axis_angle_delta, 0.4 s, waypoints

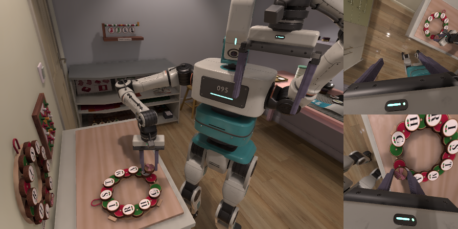R 399 -187 84, 0 0 -100, 62 -78 0, 48. L 395 195 536, 0 0 -100, 0 -100 0, 128. Base. Camera 905 262 745, -72 -49 -49, -57 82 4

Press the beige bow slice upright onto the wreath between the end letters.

right position: 2.0 4.3 -1.3; rotation: 0.05 -0.04 -1.00 4.6; gripper: 3.8
left position: 0.0 0.0 0.0; rotation: -0.86 0.50 -0.03 0.1
base: 0.0 0.0 0.0
